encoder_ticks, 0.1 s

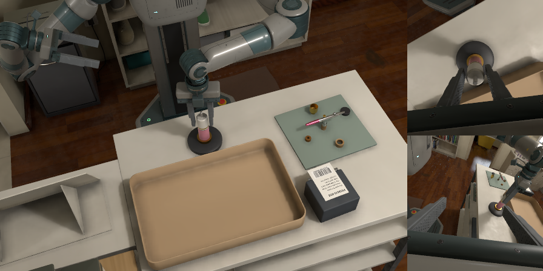R joints 7 55 37 132 -49 92 -41, 347 -301 1155, 13 89 -44, 97 -4 22, 128. L joints 94 13 -91 92 -87 90 -117, 597 -17 991, 0 0 -100, 27 96 0, 46. Torso joints 706. Base. Camera 1557 -156 2189, -60 9 -80, 24 97 -8
2132,2670,2467,3555,1492,3091,1584,128,3115,2201,1017,3094,1064,3075,713,46,706,0,0,2048

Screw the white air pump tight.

2132,2670,2467,3555,1492,3091,1584,128,3118,2202,1012,3094,1068,3069,1074,46,706,0,0,2048
